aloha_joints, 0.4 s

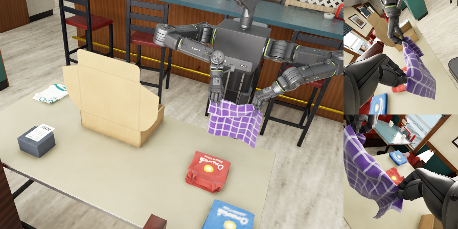R joints 100 29 -100 125 58 -70 88, 438 12 271, -5 10 -99, 95 30 -2, 0, tips 13 34 105, 18 42 106, 3 40 105, -10 38 102, -24 40 92. L joints 124 68 -124 118 121 -50 -35, 438 201 304, -1 -2 -100, -32 95 -1, 0, tips 13 -31 105, 17 -41 105, 2 -42 106, -10 -38 102, -23 -40 92. Torso joints 788. Base. Camera 1671 240 1031, -77 -28 -58, -40 91 9
[2.164, 1.183, -2.162, 2.054, 2.113, -0.871, -0.607, 0.00, 0.013, -0.031, 0.105, 0.017, -0.041, 0.105, 0.002, -0.042, 0.106, -0.010, -0.038, 0.102, -0.023, -0.040, 0.092, 1.747, 0.515, -1.748, 2.180, 1.016, -1.217, 1.539, 0.00, 0.013, 0.034, 0.105, 0.018, 0.042, 0.106, 0.003, 0.040, 0.105, -0.010, 0.038, 0.102, -0.024, 0.040, 0.092, 0.788, 0.000, 0.000, 0.000]

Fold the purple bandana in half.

[2.173, 1.198, -2.123, 2.103, 1.992, -0.868, -0.387, 0.00, 0.015, -0.055, 0.094, 0.016, -0.027, 0.099, 0.004, -0.034, 0.102, -0.010, -0.038, 0.102, -0.023, -0.040, 0.092, 1.831, 0.514, -1.796, 2.212, 1.005, -1.206, 1.579, 0.00, 0.016, 0.060, 0.093, 0.016, 0.027, 0.099, 0.004, 0.035, 0.102, -0.010, 0.039, 0.102, -0.023, 0.041, 0.092, 0.787, 0.000, 0.000, 0.000]
